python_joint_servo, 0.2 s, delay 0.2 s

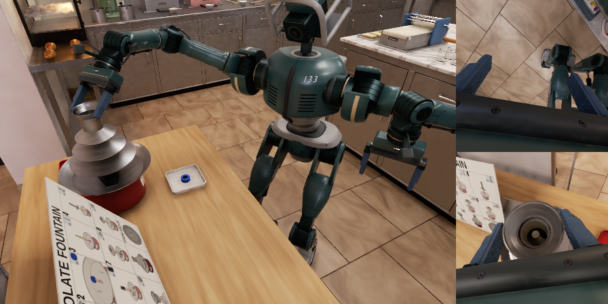R joints 131 52 -119 76 -81 52 17, 651 -363 320, 76 9 -65, 11 -99 0, 79. L joints 147 93 -124 133 -76 108 -137, 279 359 151, 0 0 -100, 0 -100 0, 110. Torso joints 291. Base. Camera 1003 349 668, -66 -47 -58, -56 83 -2
right.servo_j([2.287, 0.908, -2.079, 1.329, -1.409, 0.909, 0.297])
right.gripper.move(0.079)
left.servo_j([2.567, 1.626, -2.165, 2.326, -1.323, 1.888, -2.385])
left.gripper.move(0.110)
torso.move(0.291)
base.move(0.000, 0.000, 0.000)

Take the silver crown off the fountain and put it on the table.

right.servo_j([2.301, 0.886, -2.058, 1.288, -1.385, 0.948, 0.273])
right.gripper.move(0.075)
